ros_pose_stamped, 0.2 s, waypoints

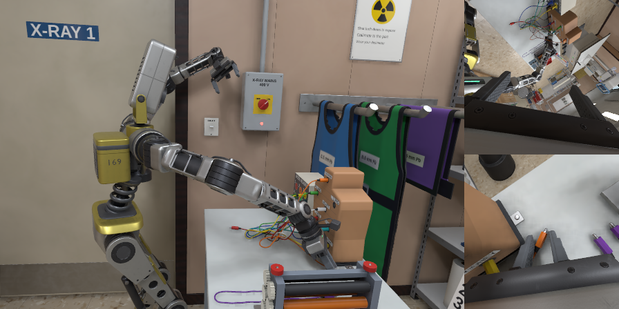R 494 -609 836, 41 -41 -82, -70 -71 1, 28. L 438 46 1391, -10 -78 -62, 51 -58 64, 110. Base. Camera -197 -1172 1385, 47 85 -23, 88 -48 4
right_pose: {position: {x: 0.4937, y: -0.6088, z: 0.8360}, orientation: {x: 0.881, y: -0.363, z: 0.279, w: 0.118}}
right_gripper: {position: 0.0285}
left_pose: {position: {x: 0.4380, y: 0.0459, z: 1.3912}, orientation: {x: 0.873, y: 0.219, z: -0.161, w: 0.405}}
left_gripper: {position: 0.1100}
base: {forward: 0.0000, left: 0.0000, turn_left: 0.000}

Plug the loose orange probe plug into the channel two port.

right_pose: {position: {x: 0.4842, y: -0.6165, z: 0.8359}, orientation: {x: 0.859, y: -0.412, z: 0.272, w: 0.133}}
right_gripper: {position: 0.0253}
left_pose: {position: {x: 0.4378, y: 0.0457, z: 1.3912}, orientation: {x: 0.873, y: 0.219, z: -0.161, w: 0.405}}
